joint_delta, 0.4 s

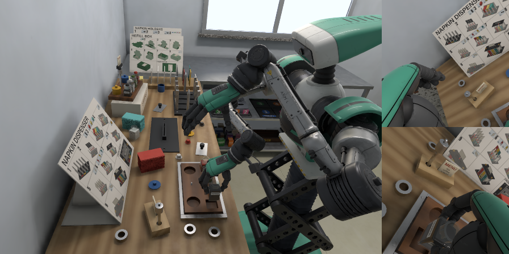R joints 80 -1 -89 98 36 -98 95, 409 157 99, -1 0 -100, 100 0 -1, 35, tips 15 21 124, 24 71 125, 6 71 126, -10 43 56, -22 42 51. L joints 99 59 -54 117 77 -102 51, 467 208 384, 0 0 -100, -100 0 0, 96, tips 15 12 123, 21 -106 124, 4 -106 125, -13 -107 122, -28 -104 102. Torso joints 237. Base. Camera 587 791 751, -11 -84 -53, -99 8 7

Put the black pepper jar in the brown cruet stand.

R481502477488479523509486t501518496i499491498m500492497r500500500l500500500 L427568477396461635350500 B500500500
